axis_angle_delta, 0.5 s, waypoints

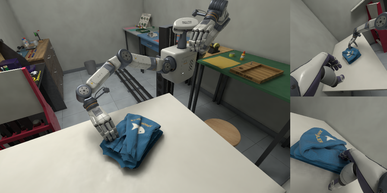R 312 -794 844, 27 7 -96, 96 5 27, 92, tips 15 -6 125, 21 100 125, 4 101 126, -13 101 122, -28 99 105. L 370 -306 1143, 5 -25 -97, -13 96 -25, 22, tips 15 -28 124, 21 -66 125, 4 -65 125, -13 -67 121, -28 -68 109. Base. Camera 777 -917 1362, -66 48 -58, 61 79 -5

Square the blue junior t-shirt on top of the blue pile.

right position: 0.2 0.0 2.0; rotation: -0.24 -0.97 0.00 2.7; gripper: 7.1; thumb: 0.0 0.9 0.1; index: 0.0 -0.8 0.1; middle: 0.0 -0.4 -0.1; ring: 0.0 -1.0 0.0; little: 0.0 -0.5 0.3
left position: 0.0 0.0 0.0; gripper: 2.3; thumb: 0.0 0.1 0.0; index: 0.0 -0.1 0.0; middle: 0.0 0.0 0.0; ring: 0.0 0.0 0.0; little: 0.0 0.1 0.0
base: 0.0 0.0 0.0
